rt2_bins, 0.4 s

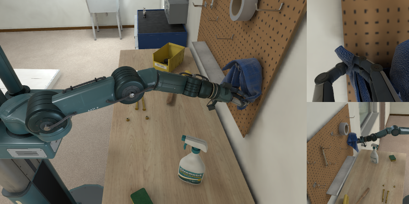R 828 114 351, 95 8 -31, -8 100 0, 0, tips 0 -21 121, 10 -7 119, -10 -7 120. Camera 492 -466 851, -1 75 -67, 100 1 -1

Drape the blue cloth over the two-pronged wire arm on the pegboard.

0 128 128 128 128 128 128 105 128 107 131 128 158 130 128 159 130
